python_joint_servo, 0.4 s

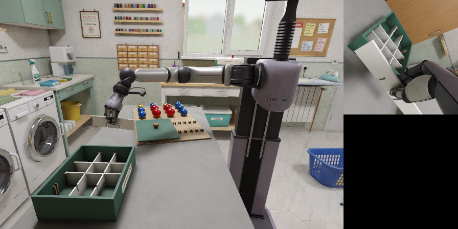R joints 102 106 84 65 -80 -56 -44, 318 -687 1023, 0 -21 -98, 99 -10 2, 1, tips 13 32 105, 20 45 105, 5 46 105, -9 35 51. Torso joints 823. Base. Camera 991 -340 1315, -93 -15 -34, -16 99 2
arm.servo_j([1.776, 1.854, 1.466, 1.133, -1.394, -0.981, -0.761])
arm.gripper.move(0.001)
arm.move_thumb(0.013, 0.032, 0.105)
arm.move_index(0.020, 0.045, 0.105)
arm.move_middle(0.005, 0.046, 0.105)
arm.move_ring(-0.009, 0.035, 0.051)
torso.move(0.823)
base.move(0.000, 0.000, 0.000)

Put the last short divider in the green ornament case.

arm.servo_j([1.776, 1.855, 1.466, 1.133, -1.393, -0.982, -0.763])
arm.gripper.move(0.000)
arm.move_thumb(0.013, 0.038, 0.103)
arm.move_index(0.020, 0.043, 0.104)
arm.move_middle(0.005, 0.044, 0.104)
base.move(0.119, 0.018, 0.004)
